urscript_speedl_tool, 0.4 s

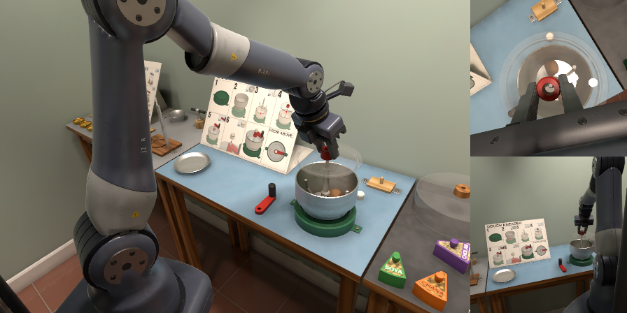R 182 397 629, 34 91 23, 56 0 -83, 31. Base. Camera 1390, -6 53 85, 99 11 0

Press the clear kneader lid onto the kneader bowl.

speedl(in_tool([-0.026, -0.001, 0.065, -0.01, 0.01, 0.00]), a=5)
rq_move(255)
set_base([0.000, 0.000, 0.000])
